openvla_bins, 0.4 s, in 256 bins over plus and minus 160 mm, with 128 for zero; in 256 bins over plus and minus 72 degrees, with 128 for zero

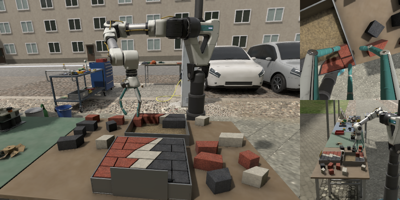R -90 70 900, 2 96 28, -56 -22 80, 75, tips 0 -44 200, 37 21 200, -39 23 199. Base. Camera 404, -2 -96 -28

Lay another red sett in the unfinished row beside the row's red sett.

98 125 142 126 62 108 108 128 128 128 128 128 128 128 128 128 128 128 128
